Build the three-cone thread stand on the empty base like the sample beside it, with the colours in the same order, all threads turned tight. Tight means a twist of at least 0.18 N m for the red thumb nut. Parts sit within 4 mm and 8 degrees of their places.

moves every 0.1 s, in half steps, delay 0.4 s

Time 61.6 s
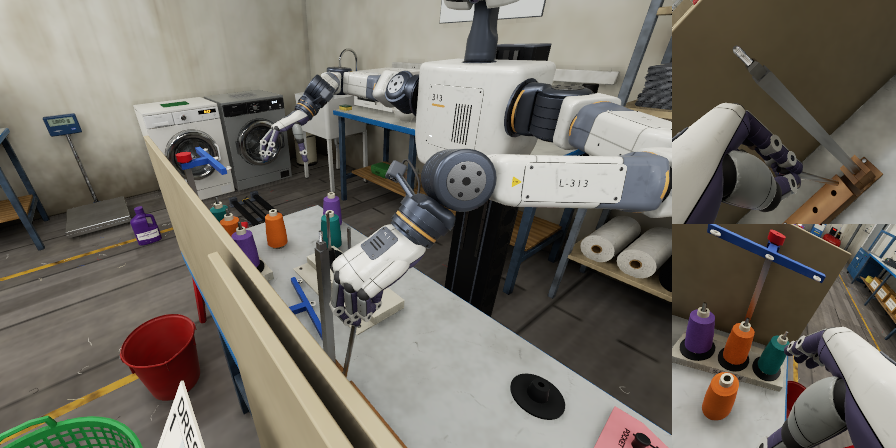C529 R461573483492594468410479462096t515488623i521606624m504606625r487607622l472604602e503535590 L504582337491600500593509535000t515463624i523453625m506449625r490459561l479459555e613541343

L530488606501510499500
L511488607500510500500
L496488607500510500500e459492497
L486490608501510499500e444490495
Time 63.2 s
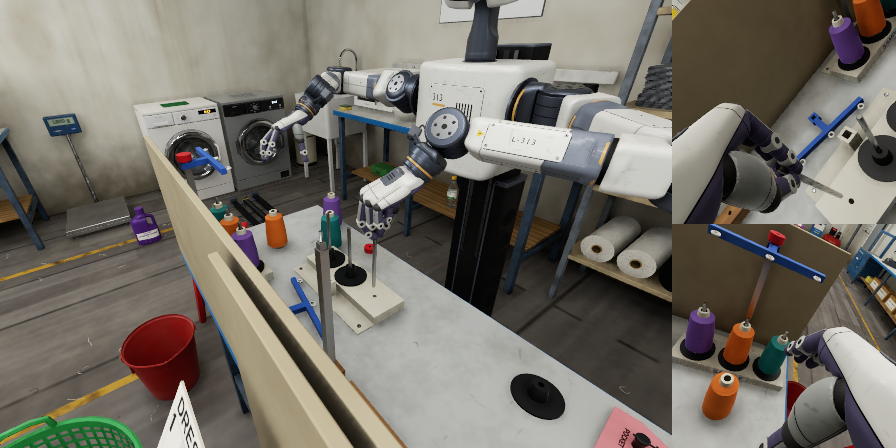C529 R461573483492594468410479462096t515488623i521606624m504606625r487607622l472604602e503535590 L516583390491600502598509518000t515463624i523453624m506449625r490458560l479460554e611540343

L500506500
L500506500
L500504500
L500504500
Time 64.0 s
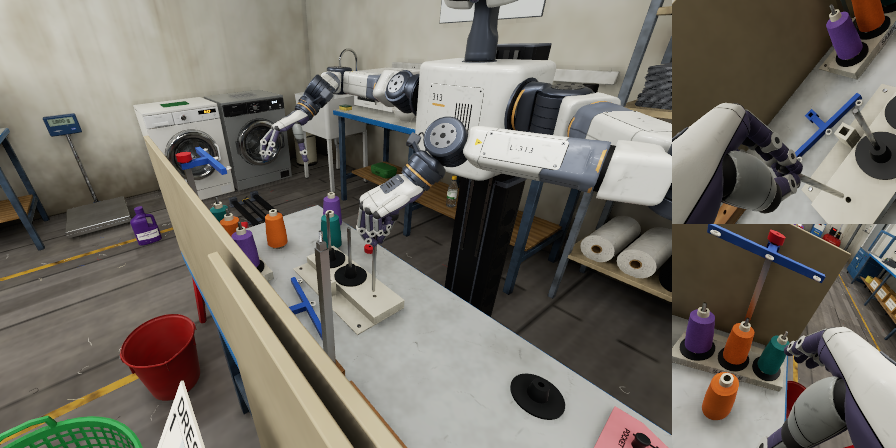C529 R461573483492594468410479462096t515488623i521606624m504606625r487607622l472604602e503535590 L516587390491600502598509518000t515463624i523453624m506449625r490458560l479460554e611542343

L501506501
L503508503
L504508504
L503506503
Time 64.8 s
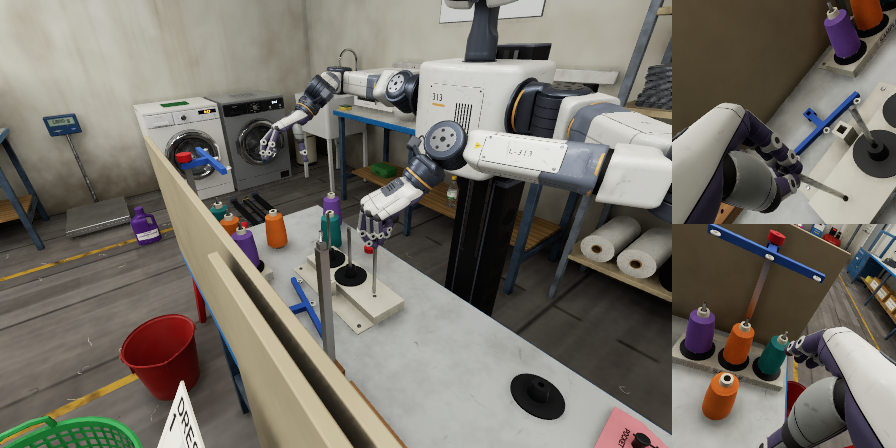C529 R461573483492594468410479462096t515488623i521606624m504606625r487607622l472604602e503535590 L516588391491600502598509518000t515463624i523453624m506449625r490458560l479460554e611542343

L500504500
hold
L500504500
hold
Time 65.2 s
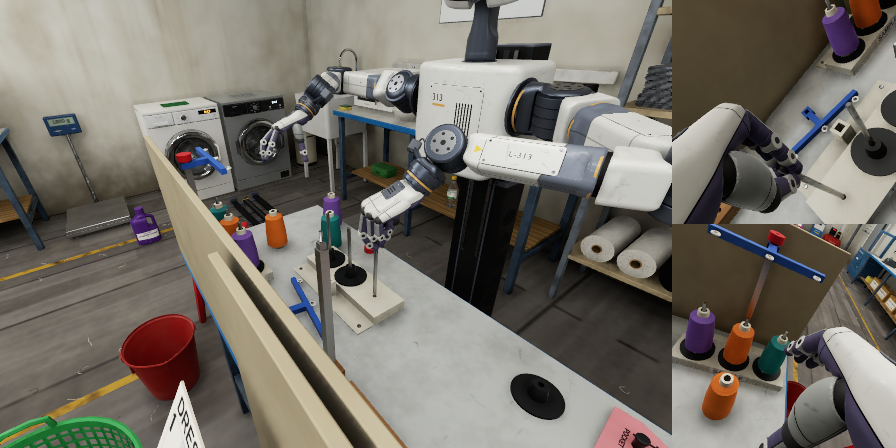C529 R461573483492594468410479462096t515488623i521606624m504606625r487607622l472604602e503535590 L516590391491600502598509518000t515463624i523453624m506449625r490458560l479460554e611543343

L500502500
L500502500
L500504500
L500506500
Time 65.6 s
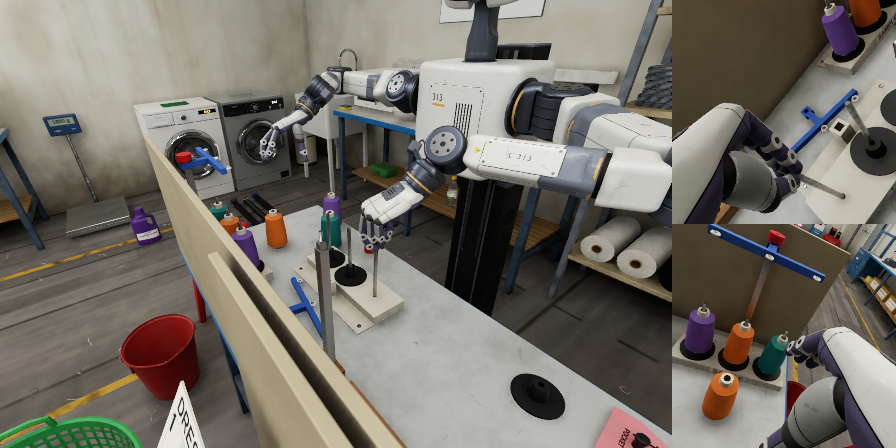C529 R461573483492594468410479462096t515488623i521606624m504606625r487607622l472604602e503535590 L516591391491600502598509518000t515463624i523453624m506449625r490458560l479460554e611544343

L500508500
hold
hold
hold
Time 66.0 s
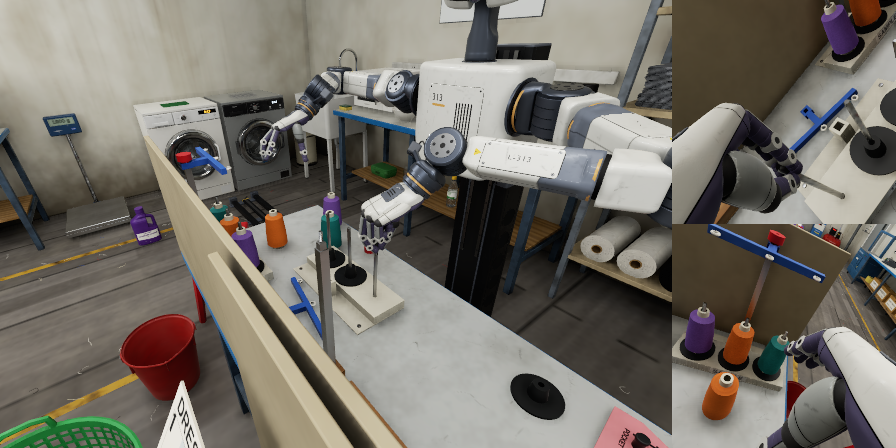C529 R461573483492594468410479462096t515488623i521606624m504606625r487607622l472604602e503535590 L516591391491600502598509518000t515463624i523453624m506449625r490458560l479460554e611544343

L500504508494500500500
L498510515490500498500
L498518515490500498500
L498520507
L501516501
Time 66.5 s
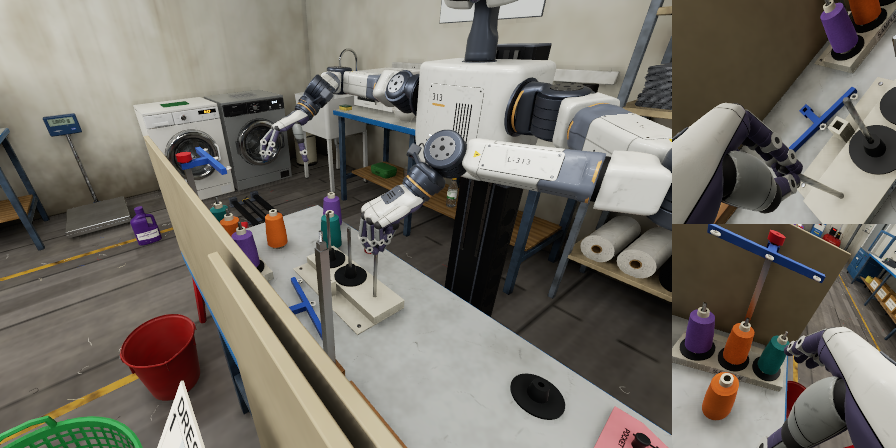C529 R461573483492594468410479462096t515488623i521606624m504606625r487607622l472604602e503535590 L516592391491600502598509518000t515463624i523453624m506449625r490458560l479460554e612544344

L501506499
hold
hold
hold
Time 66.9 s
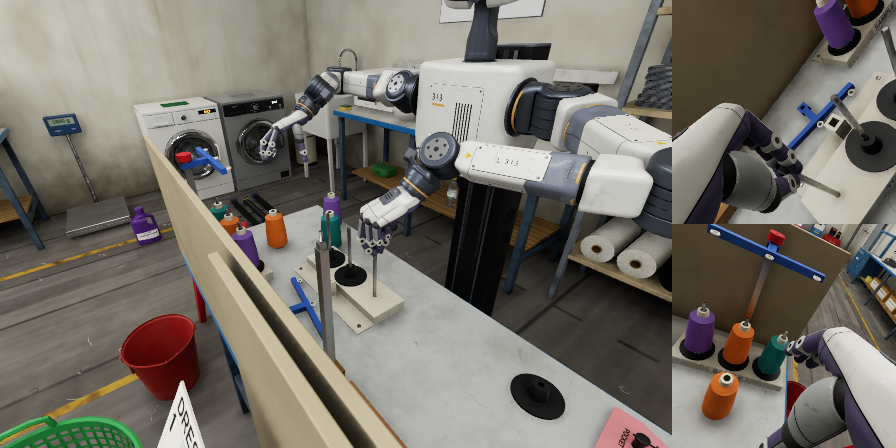C529 R461573483492594468410479462096t515488623i521606624m504606625r487607622l472604602e503535590 L516595393492600496598509517000t515463624i523453624m506449625r490458560l479460554e608546344

Lt500497499i500499500m500501499l500500501
Lt500506500i502489502m501491500r500500502l500500502
Lt500515501i502478502m501481501r499500503
Lt500518501i500478501m500484500r499499503
Li499481499m500482499r500500502l500500502
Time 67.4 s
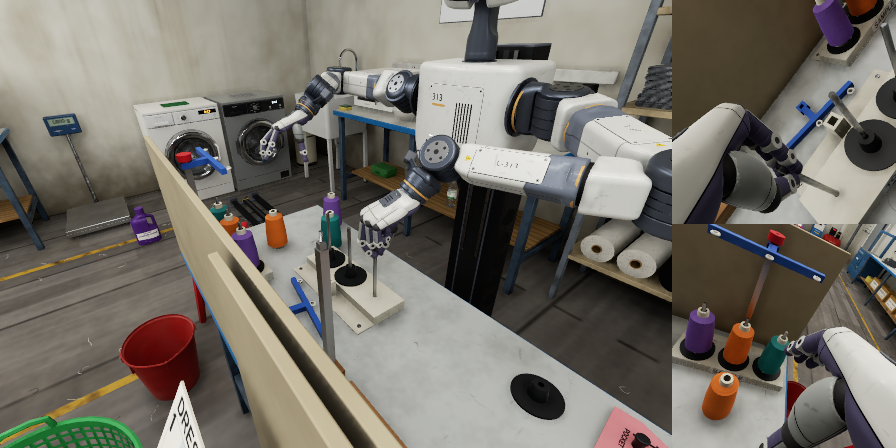C529 R461573483492594468410479462096t515488623i521606624m504606625r487607622l472604602e503535590 L516596393492600496598509517000t515463624i523453624m506449625r490458560l479460554e608546344

Lm500491500r500500502
Lm500495500
Li500499500l500500501
Lr500501501
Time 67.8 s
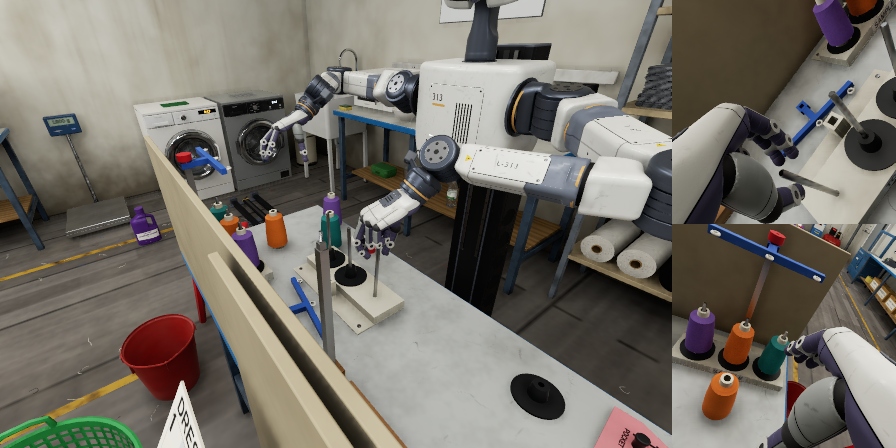C529 R461573483492594468410479462096t515488623i521606624m504606625r487607622l472604602e503535590 L516596393492600496598509517030t515477625i525432626m506432625r490458563l478459556e608546344

hold
Ll501501501
Lr500501501
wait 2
Ll500500501
hold
L500488500e497486500
L501466501
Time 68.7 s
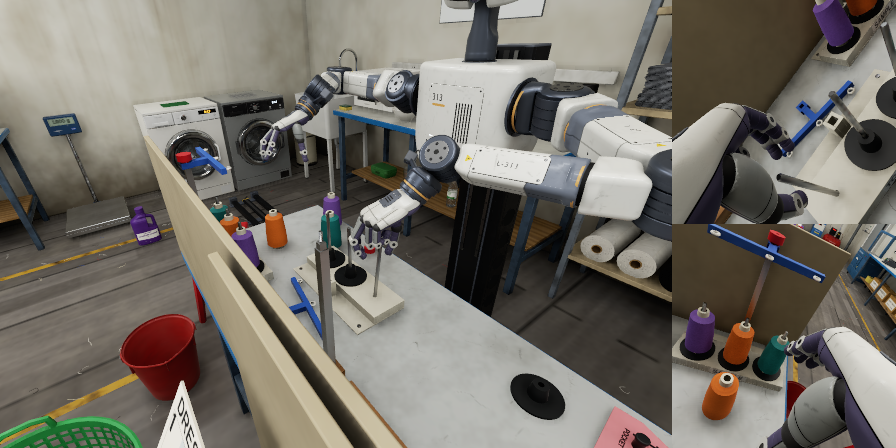C529 R461573483492594468410479462096t515488623i521606624m504606625r487607622l472604602e503535590 L516596393492600496598509517041t515481625i524426625m506425625r490460566l479461559e608546344

L504454499
L510454493501498501500
L518472475504494502500
L529492452507488502500
L541512427510484502500
L549524408513482505500
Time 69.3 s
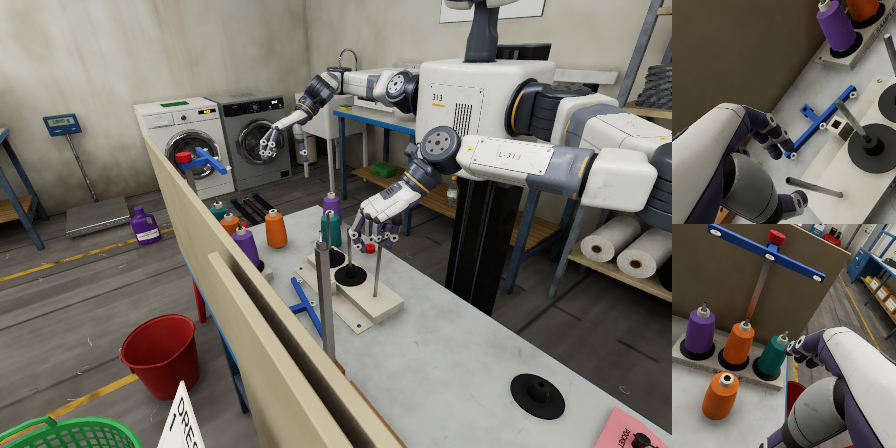C529 R461573483492594468410479462096t515488623i521606624m504606625r487607622l472604602e503535590 L517591393492600496598509517041t515481625i524426625m506425625r490460566l478461560e608543344

L553532402513480505500
L556536402513480505500
L559538405511480503500
L564540408510480505500
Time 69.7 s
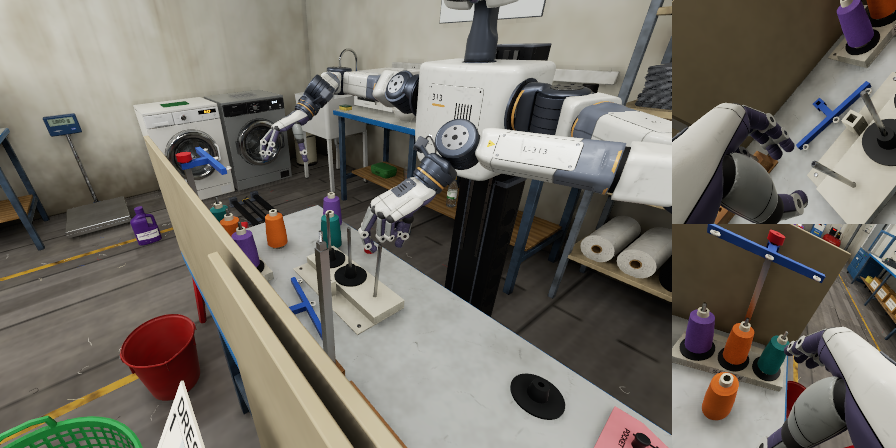C529 R461573483492594468410479462096t515488623i521606624m504606625r487607622l472604602e503535590 L522588385491600500597509524041t515481625i524426625m506425625r490460566l478461560e619542343

L570540416510480505500
L578540420511480506500
L585538427511482506500
L590538433511482506500
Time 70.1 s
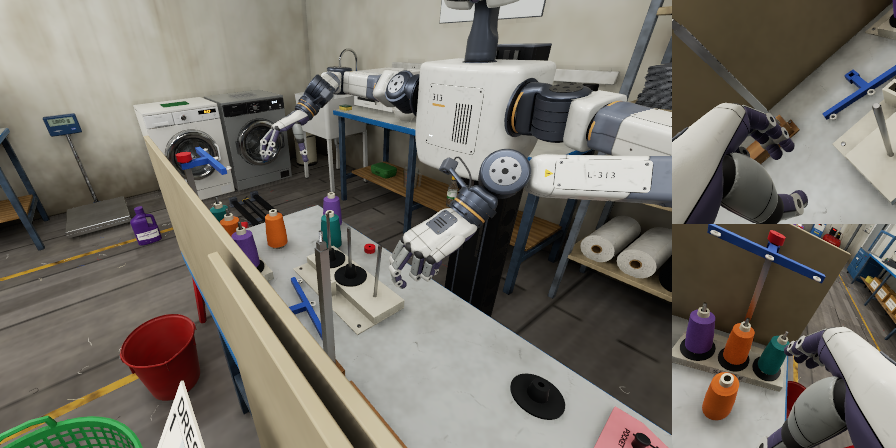C529 R461573483492594468410479462096t515488623i521606624m504606625r487607622l472604602e503535590 L532595366487599507592509538041t515481625i524426625m506425625r490460566l478461560e641543347

L594540440511480506500
L600540446510480507500e567480549
L601542450510480507500e563482551
L598540456510480507500
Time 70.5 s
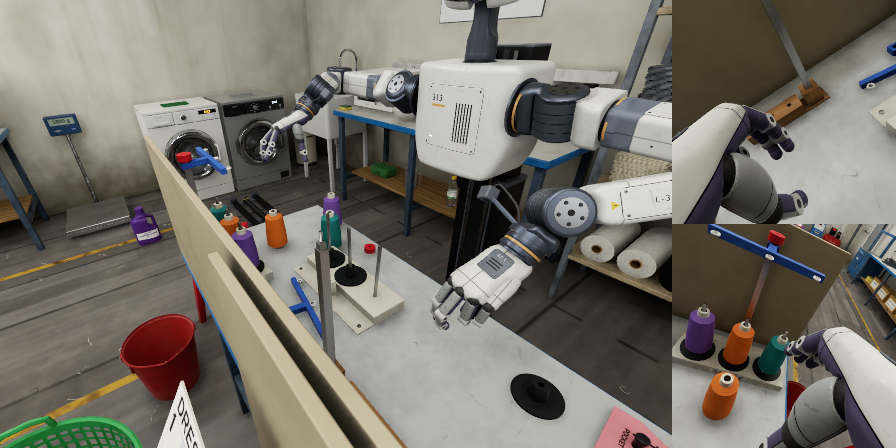C529 R461573483492594468410479462096t515488623i521606624m504606625r487607622l472604602e503535590 L547602351482598512586510550041t515481625i524426625m506425625r490460566l478461560e658540355

L591544460510482505500
L572544469508484506500
L545546481507488505500
L514550495
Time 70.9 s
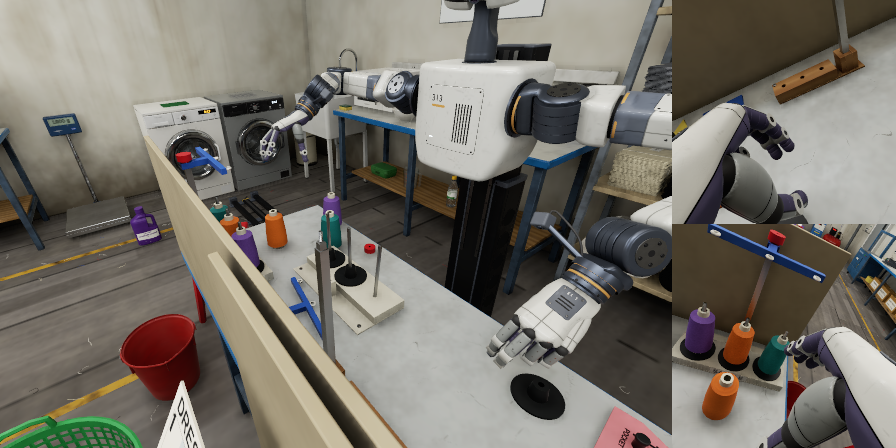C529 R461573483492594468410479462096t515488623i521606624m504606625r487607622l472604602e503536590 L566610340475596516578510562041t515481625i524426625m506425625r490460566l478461560e672536364

L493548504
L484542506
L487530507
hold
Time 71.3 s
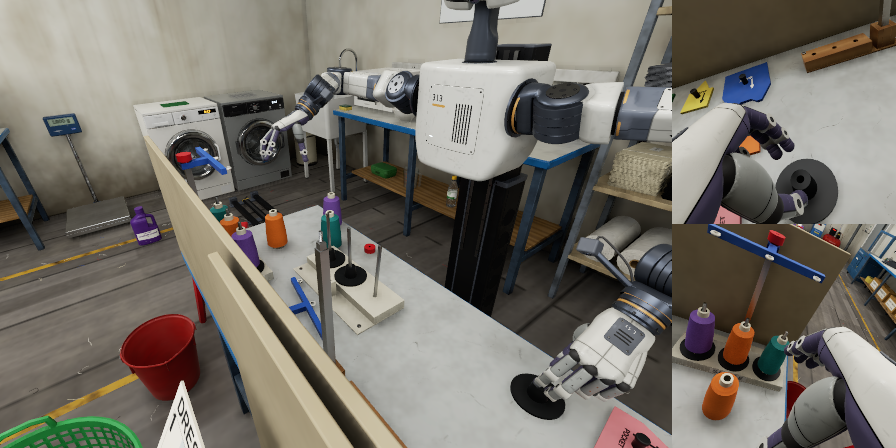C529 R461573483492594468410479462096t515488623i521606624m504606625r487607622l472604602e503536590 L580619333469593519570509571041t515481625i524426625m506425625r490460566l478461560e676533369

L499504501500498500500
hold
hold
hold
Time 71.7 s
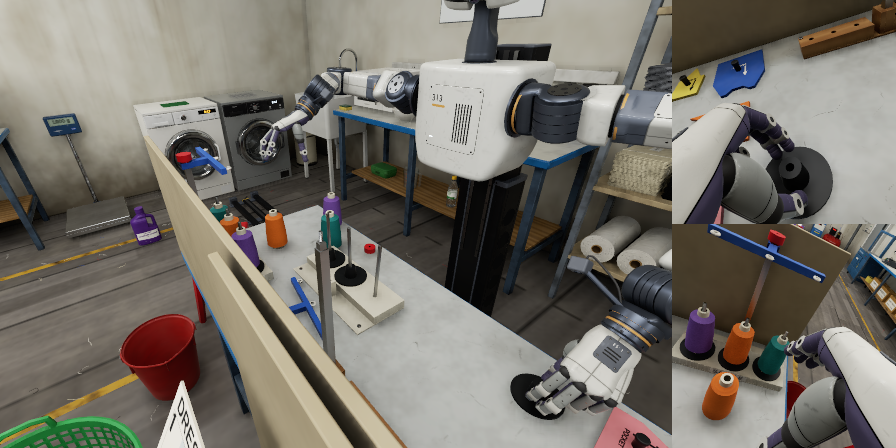C529 R461573483492594468410479462096t515488623i521606624m504606625r487607622l472604602e503536590 L578627334469593519570509571041t515481625i524426625m506425625r490460566l478461560e673538366

Lt500493500i500505500m500506500
Lt500487500i500512500m500512500
Lm500512500
Lt500498500i500501500m500501500
Lt501494498i499501499m500502499r500500499l501500499
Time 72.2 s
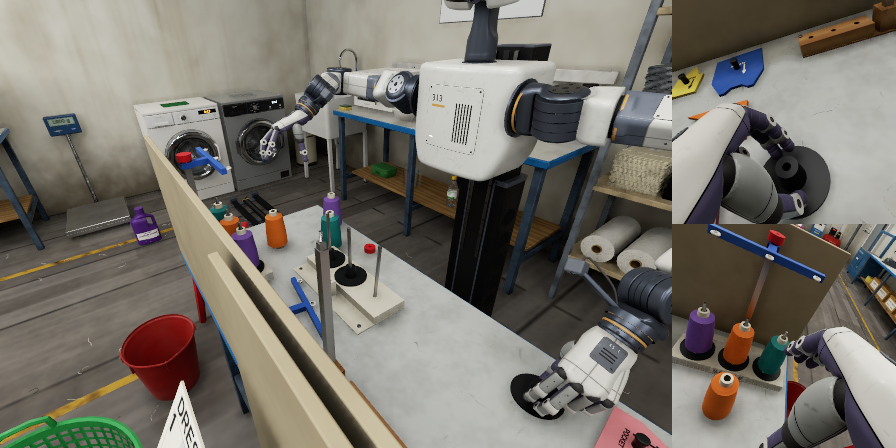C529 R461573483492594468410479462096t515488623i521606624m504606625r487607622l472604602e503536590 L578628335469593519569509572041t515481625i524426625m506425625r490460566l478461560e674538366

Lt501488496i499503499m500504498r500500497l501500497
L500498500t501486496i499506499m500507498
L499482501i499506498m500507497r500500497
L496464504500502500500i499508498m500508497r500500497l501500498
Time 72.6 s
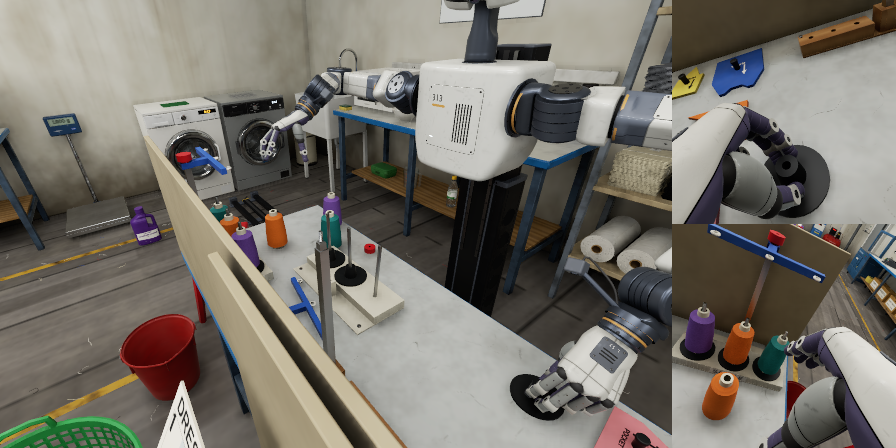C529 R461573483492594468410479462096t515488623i521606624m504606625r487607622l472604602e503536590 L578627335469593519569509572023t515473625i524435626m506434626r490460566l478461560e674538366

L485448516500506500500t500488497i499507498l501500498
L469444531500510500500r500500497l500500498
L449438548500514500500r500500497l500500498
L438438557500516500500
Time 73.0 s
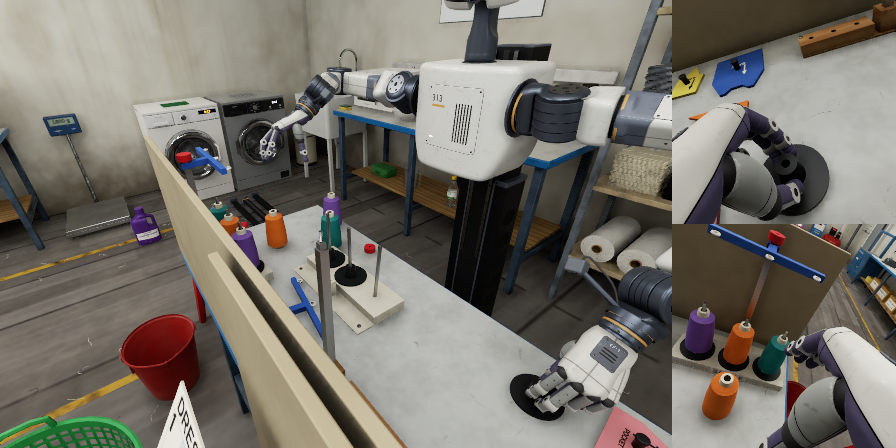C529 R461573483492594468410479462096t515488623i521606624m504606625r487607622l472604602e503536590 L578627335469593519569509572021t515470624i524434625m506434625r490460563l479461557e674538366

L431438564500516500500t501486496m499507498r500499497l500499498
L429440568500516500500
L429440568500516500500
L431440567500516500500r500499499l500499498
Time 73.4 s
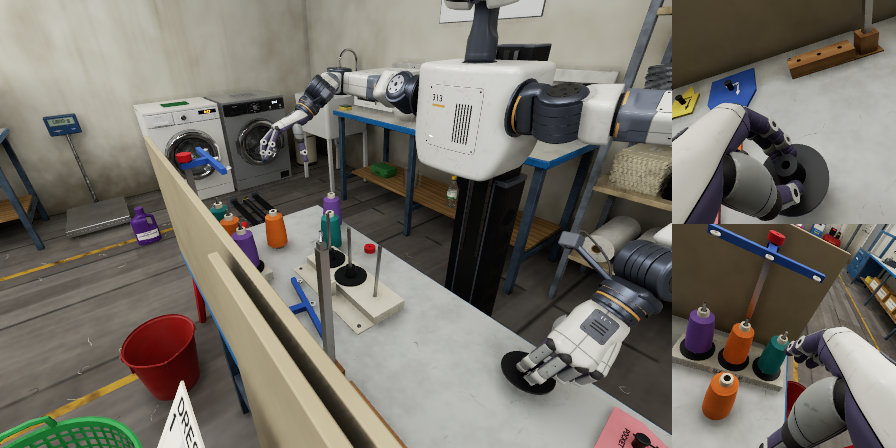C529 R461573483492594468410479462096t515488623i521606624m504606625r487607622l472604602e503536590 L573616340470593521573509567021t515471624i524435625m507434625r490460560l479460555e675535367

L430440565500516500500
L429440568500516500500
L429440568501516501500t501487496r500499499
L431442567501516501500
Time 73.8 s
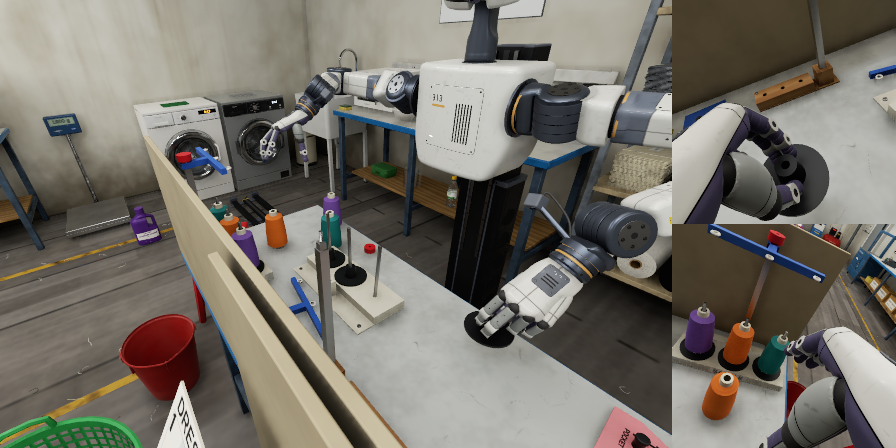C529 R461573483492594468410479462096t515488623i521606624m504606625r487607622l472604602e503536590 L559604353473593523580509559021t515471624i524435625m506435625r490460557l478459553e671537364

L430442565500516500500e420504454
L431448564500516500500r499499499e414498457
L441464554500514500500e422496466
L456482544500512500500
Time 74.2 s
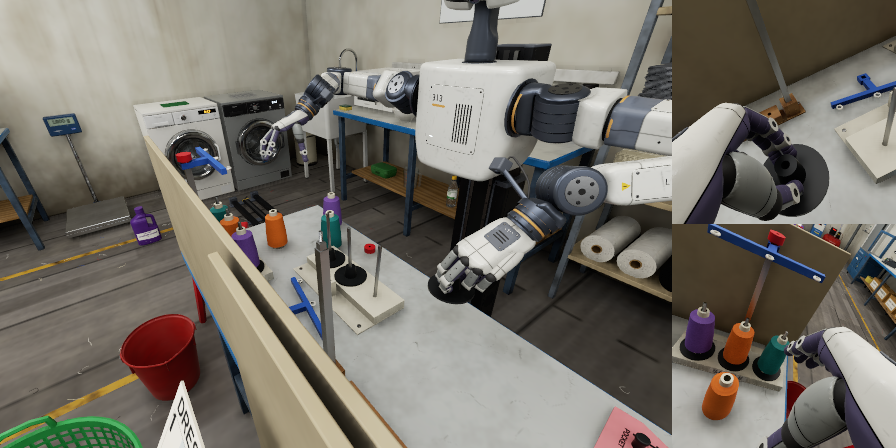C529 R461573483492594468410479462096t515488623i521606624m504606625r487607622l472604602e503536590 L546592366475593526586509550021t515471624i524435625m506435625r490459557l478459551e661539356

L475502526501508501500
L490518510
L499520501
L500510500500500500500
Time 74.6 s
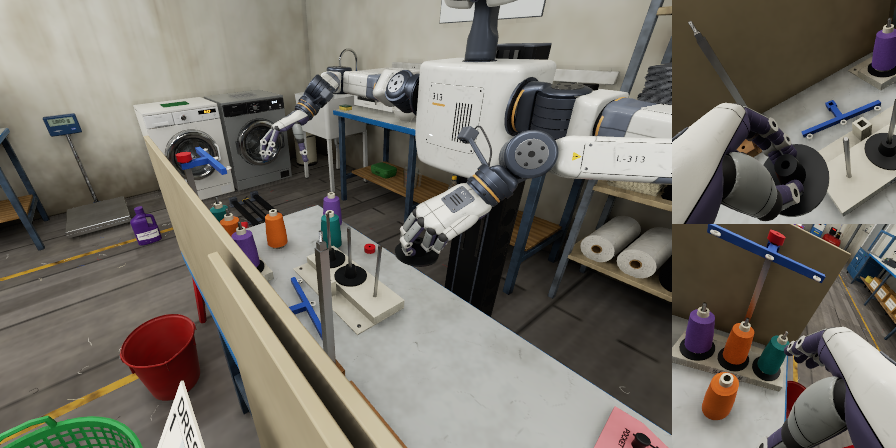C529 R461573483492594468410479462096t515488623i521606624m504606625r487607622l472604602e503535590 L533582379478593528591509541021t515471624i524435625m506435625r490458556l478459551e645540348

hold
hold
L488500514
L473500527499500499500
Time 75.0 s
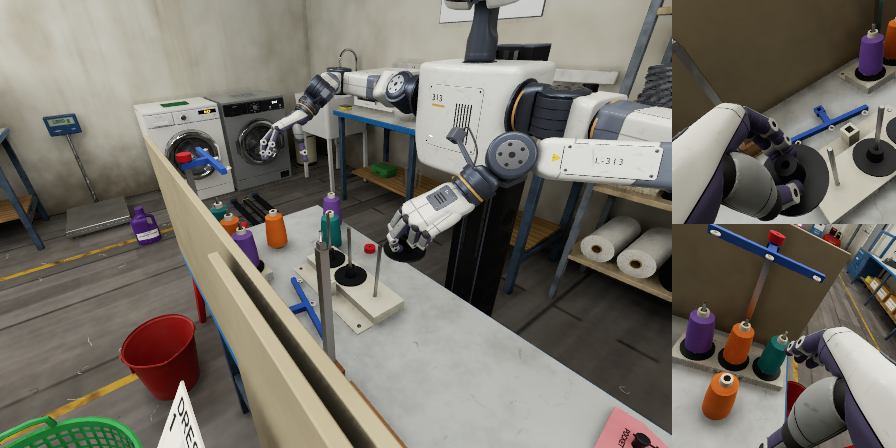C529 R461573483492594468410479462096t515488623i521606624m504606625r487607622l472604602e503536590 L529584382479593530592509537021t515471624i524435625m506435625r490457556l478459551e640541347

L462502541
L457504542497500500500
L462506538497500500500
L471506530
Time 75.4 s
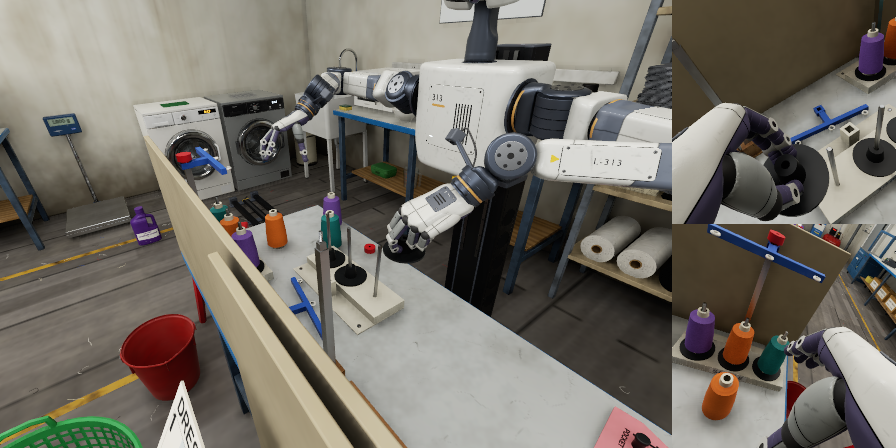C529 R461573483492594468410479462096t515488623i521606624m504606625r487607622l472604602e503536590 L529584382479593530592509537021t515471624i524435625m506435625r490457556l478459551e639541347

L485508516
L494510505
L500512500
L500512500
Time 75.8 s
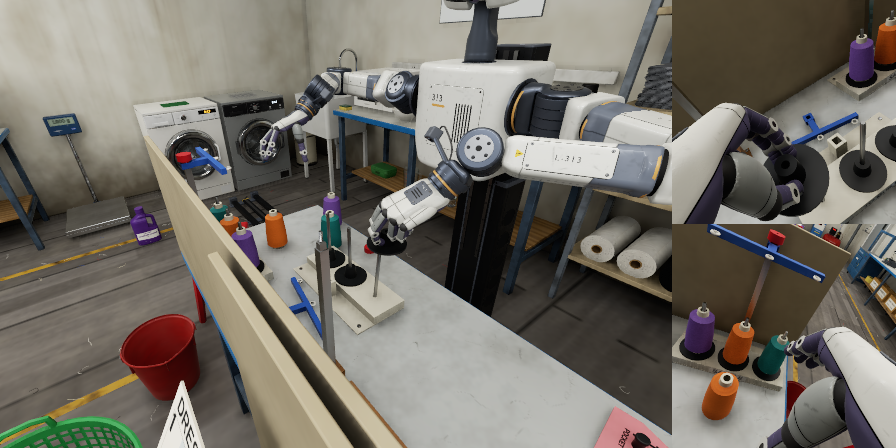C529 R461573483492594468410479462096t515488623i521606624m504606625r487607622l472604602e503536590 L521585390480594528592509537021t515471624i524435625m506435625r490457556l478459551e627542344

L500512500t500487497m500507497r500499500
L500512500
hold
hold
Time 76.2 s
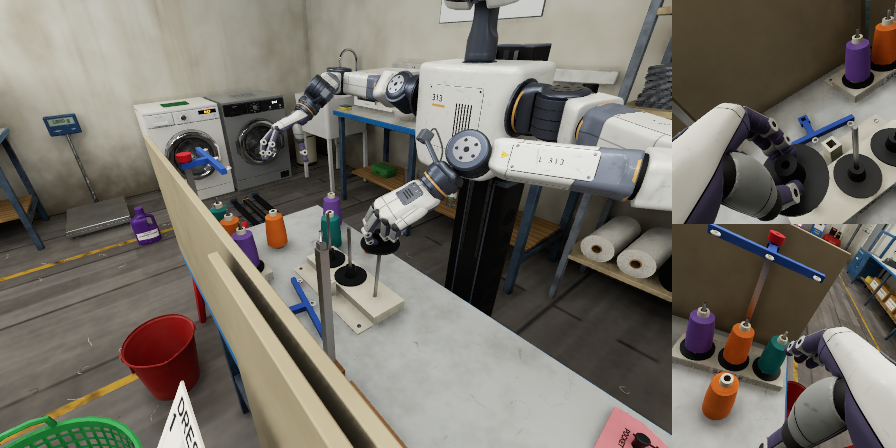C529 R461573483492594468410479462096t515488623i521606624m504606625r487607622l472604602e503536590 L519587392480594528592509537021t515471624i524435625m506435625r490457556l478459551e623544344

hold
L493518501e493500498
L487538501
L486556502
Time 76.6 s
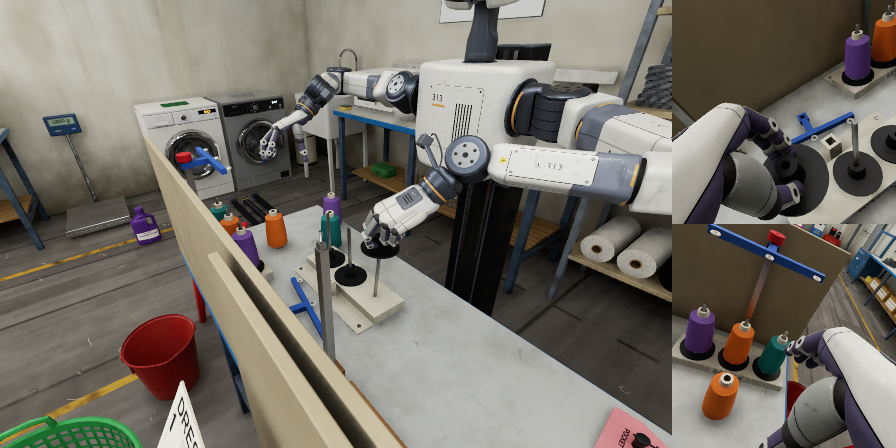C529 R461573483492594468410479462096t515488623i521606624m504606625r487607622l472604602e503536590 L519589392480594528592509537021t515471624i524435625m506435625r490457556l478459551e623545344

L493566501
L499574501
L500576500
L501578501
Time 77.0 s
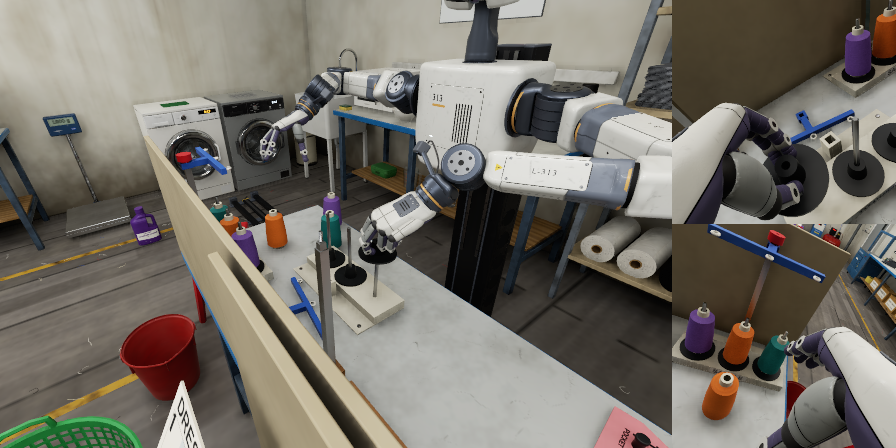C529 R461573483492594468410479462096t515488623i521606624m504606625r487607622l472604602e503536590 L518594393480594528592509537021t515471624i524435625m506435625r490457556l478459551e621545344

L500576500e494532505
L500562500
L500544500
L500532500
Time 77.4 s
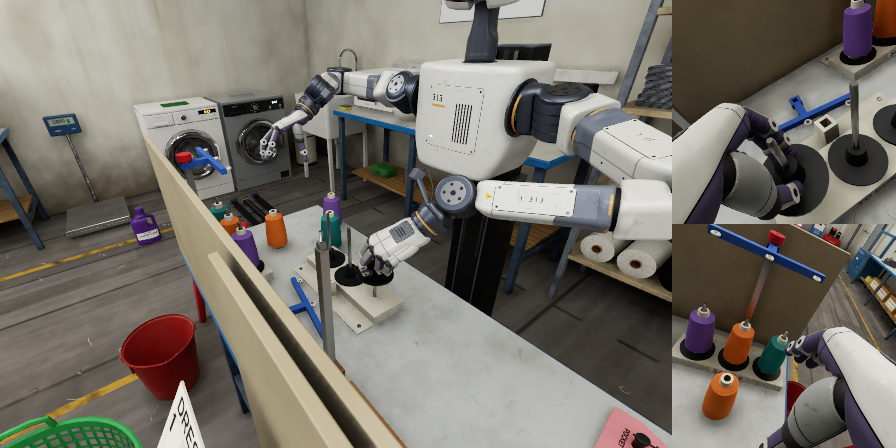C529 R461573483492594468410479462096t515488623i521606624m504606625r487607622l472604602e503536590 L517608393480594528592509537021t515471624i524435625m506435625r490457556l478459551e620552344

L500524500
L500514500
hold
hold
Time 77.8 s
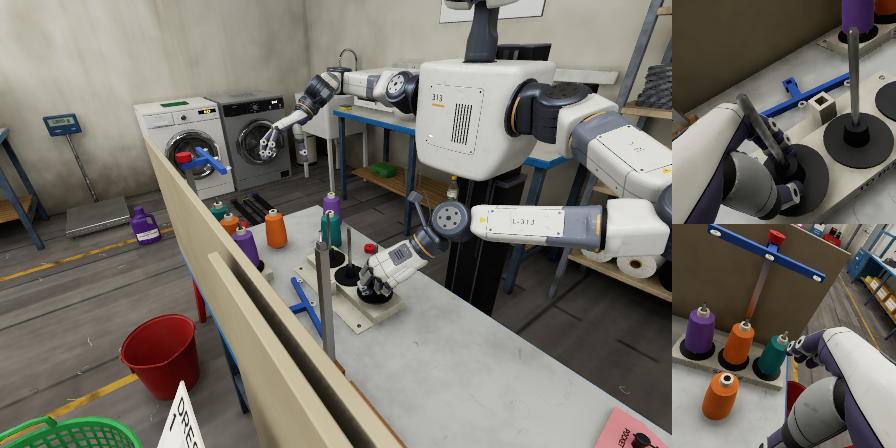C529 R461573483492594468410479462096t515488623i521606624m504606625r487607622l472604602e503536590 L517619393480594528592509537021t515471624i524435625m506435625r490457556l478459551e619557345

hold
hold
Lt500493498i500503499m500503499
Lt499500500i500501500m500501500
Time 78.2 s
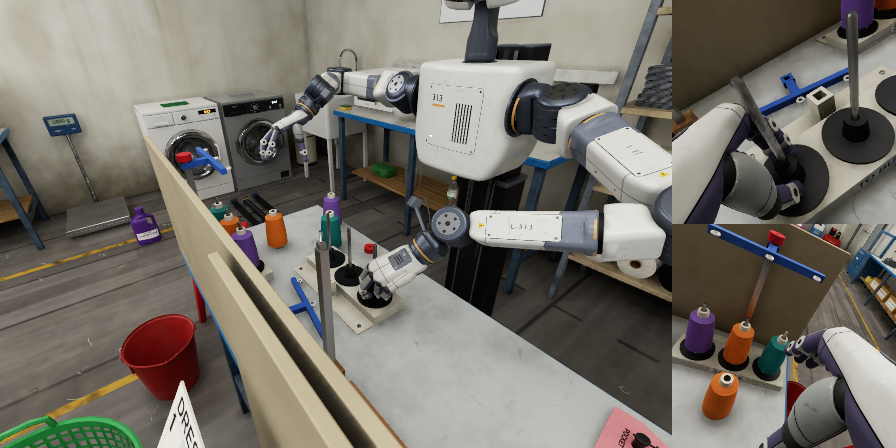C529 R461573483492594468410479462096t515488623i521606624m504606625r487607622l472604602e503535590 L517622393480594528592509537021t515471624i524435625m506435625r490457556l478459551e619559346

Lt500502500i500498500m500498500
Lt500504500i500496500m500496500
Lt500511500i500489500m500489500r500501502l500501501
Lt500526499i500477500m500477500r500503504l501503503
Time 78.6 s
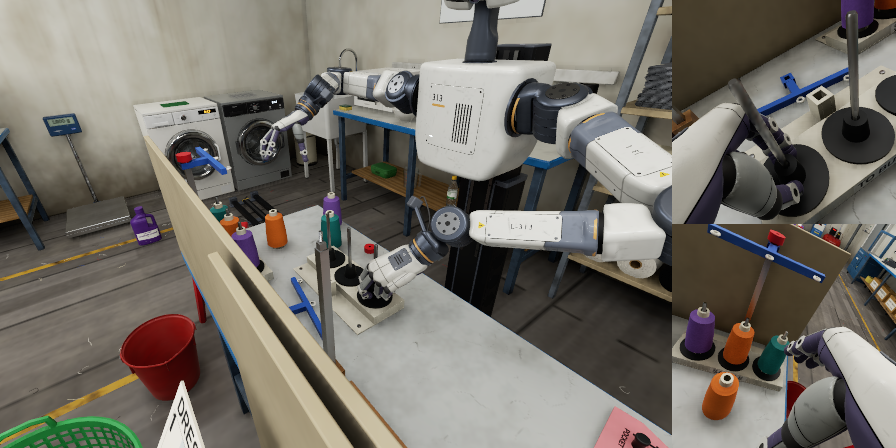C529 R461573483492594468410479462096t515488623i521606624m504606625r487607622l472604602e503536590 L517622393480594528592509537022t515471624i524435625m506434625r490457556l478459551e619559346

Lt500532498i500479500m500479500r500501505l501502505
Lt500530497r500501503
Lt500516498r500499504
Lt500498501m500499500l500499503
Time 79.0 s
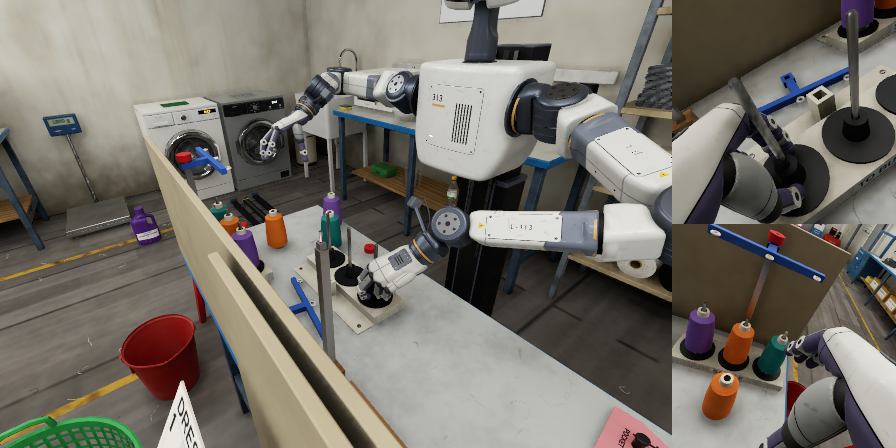C529 R461573483492594468410479462096t515488623i521606624m504606625r487607622l472604602e503536590 L517622393480594528592509537035t515477624i524427625m506427625r490457557l478459551e619559346

L502488496t500491502r500499503
L507466490t499491501r500500502l500500503
L510434485500502500500
L512408486500504500500t500497500r500501501
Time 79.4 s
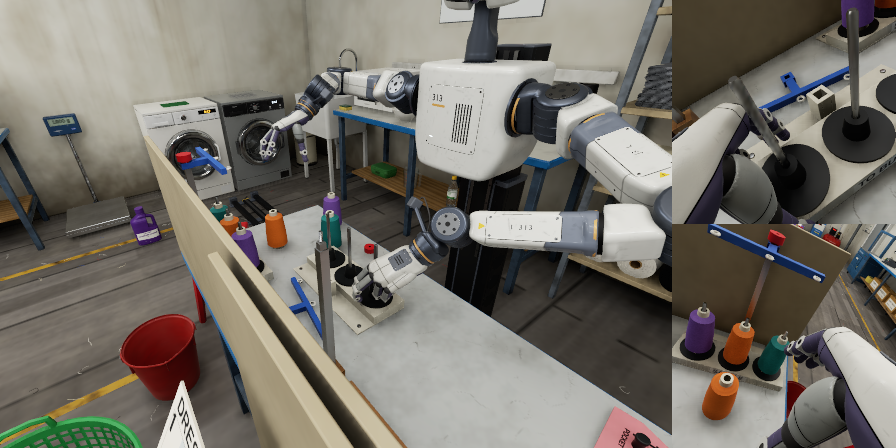C529 R461573483492594468410479462096t515488623i521606624m504606625r487607622l472604602e503536590 L517622393480594528592509537084t516508622i524410625m506409625r490459562l479461556e619559346

L501394499500506500500r500501501e513442491
L486394524500508500500e482450492
L467408552499508501500r500501501e445466494
L452430575499508501500e415482497
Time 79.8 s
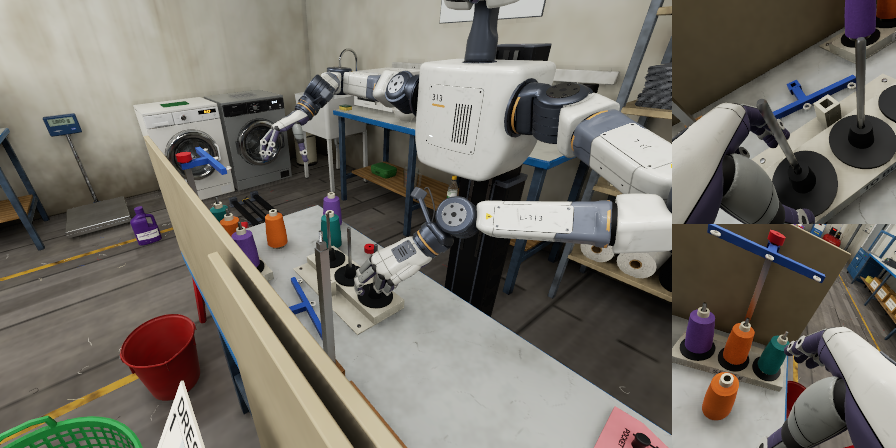C529 R461573483492594468410479462096t515488623i521606624m504606625r487607622l472604602e503536590 L518613391480594528593509537074t515498624i524409625m506409625r490458564l478461559e621556345

L444450590500506500500e389492504
L440464597501506501500e379498514
L442474602501506501500e375498523
Re500498500 L445482605501506501500
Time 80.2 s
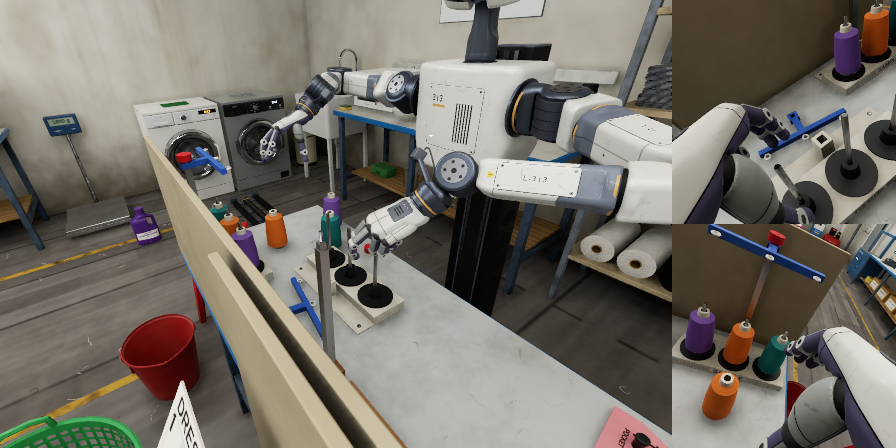C529 R461573483492594468410479462096t515488623i521606624m504606625r487607622l472604602e503536590 L515594397480594528594510532073t515497624i524409625m506409625r490459566l478461559e619546344

L453490611500506500500
L462496612499506501500
L471506616500506503500
L478512618500506503500
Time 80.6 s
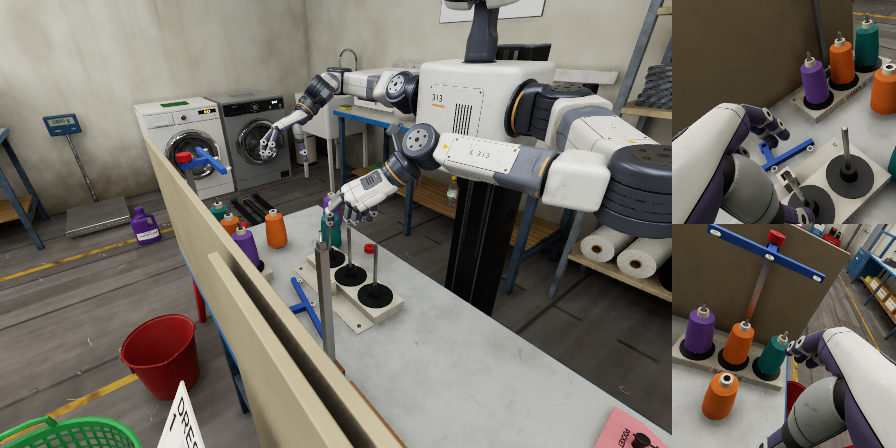C529 R461573483492595468410479462096t515488623i521606624m504606625r487607622l472604602e503536590 L504587416481594530595510528073t515497624i524409625m506409625r490460566l478461559e596545346

L487518618501506501500e405518568
L494524614
L500528615500506500500
L501532616499506501500
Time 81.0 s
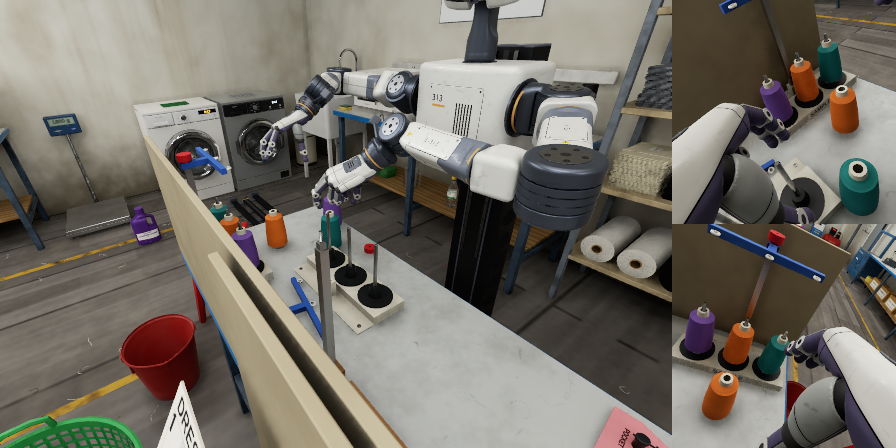C529 R461573483492595468410479462096t515488623i521606624m504606625r487607622l472604602e503536590 L497587438482594530596511524073t515497624i524409625m506409625r490460566l478461559e573547355

L501534610500506503500e436532587
L500538600501504501500e447530581
L498538578501504501500e464526564
L497538549
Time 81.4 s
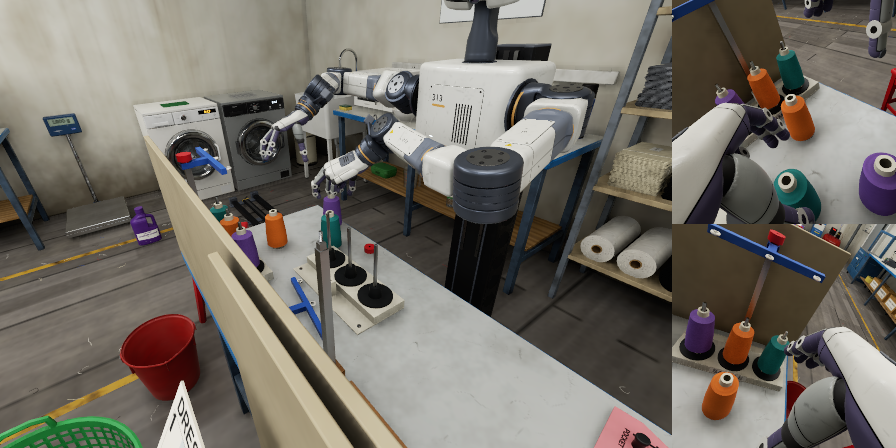C529 R461573483492595468410479462096t515488623i521606624m504606625r487607622l472604602e503536590 L495592461483594531597511520073t515497624i524409625m506409625r490460566l478461559e556551369

L496530522
L497516506
hold
L500500500
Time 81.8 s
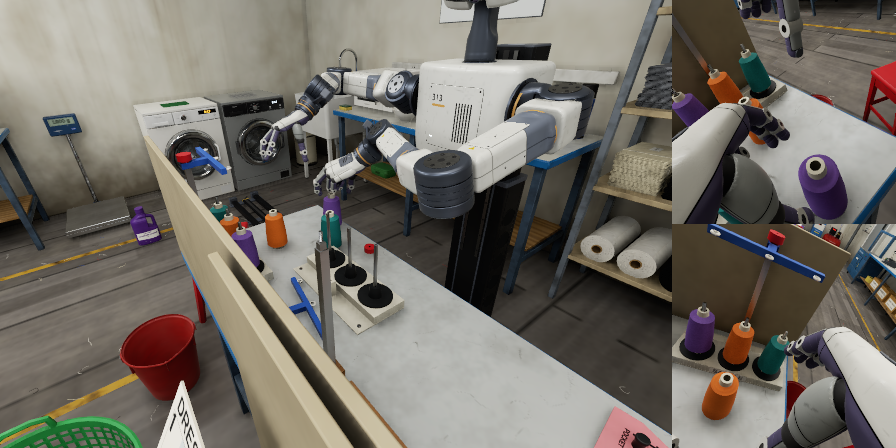C529 R461573483492594468410479462096t515488623i521606624m504606625r487607622l472604602e503536590 L495599479483593531598512517073t515497624i524409625m506409625r490460566l478461559e545557385

hold
L500502500
L497514506
L494530511e504532513
L492542515e511556517
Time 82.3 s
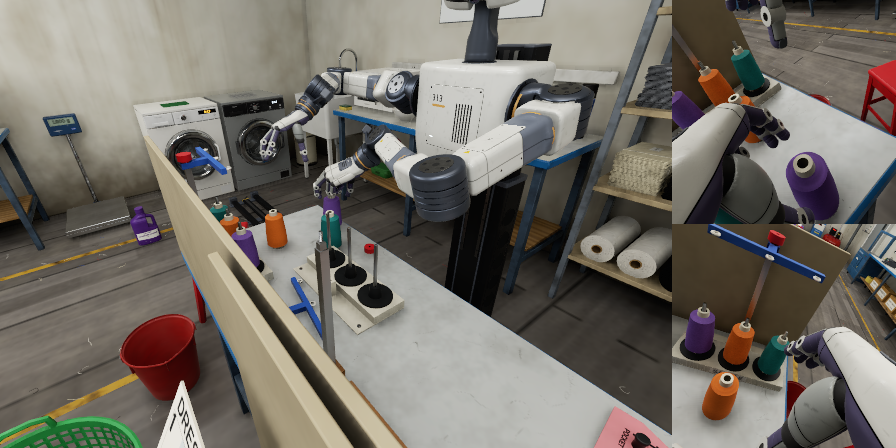C529 R461573483492594468410479462096t515488623i521606624m504606625r487607622l472604602e503536590 L495602481483593532598512517073t515497624i524409625m506409625r490460566l478461559e544560388

L492546515e516568520
L492542512e515558519
L494532511e512544516
L497518506e508524509
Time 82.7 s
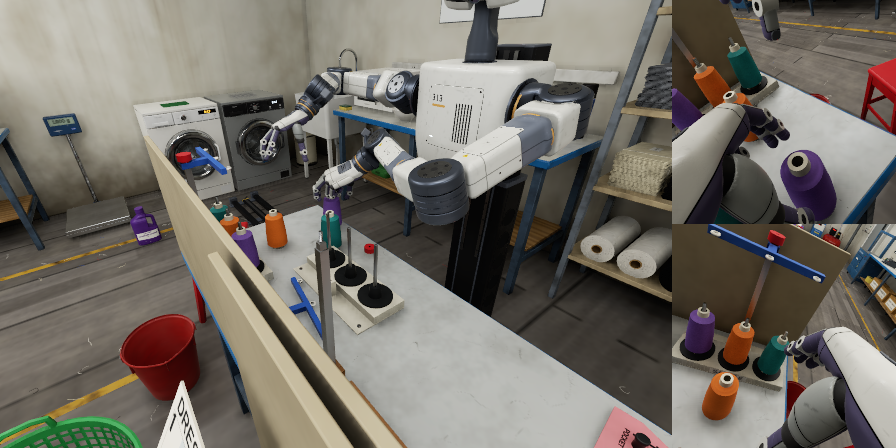C529 R461573483492594468410479462096t515488623i521606624m504606625r487607622l472604602e503536590 L494606482483593532598512517073t515497624i524409625m506409625r490460566l478461559e544562389

L500508503e504510504
Le500502500
hold
hold
